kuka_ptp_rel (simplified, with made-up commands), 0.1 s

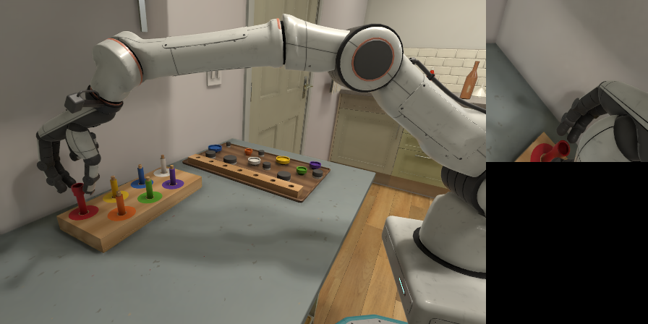R joints -13 47 51 -22 51 1, 883 185 965, 3 0 -100, 100 5 3, 35, tips 22 39 177, 34 95 178, 9 95 178, -14 58 83, -31 57 75. Torso joints 441. Base. Camera 405 593 1248, 24 -89 -39, -96 -27 3

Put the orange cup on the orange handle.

PTP_REL {A1 0.02, A2 -0.07, A3 -0.13, A4 -0.01, A5 0.23, A6 -0.14}
GRIP(41.4)
SET_little({little_x -0.6, little_y 0.2, little_z -1.8})
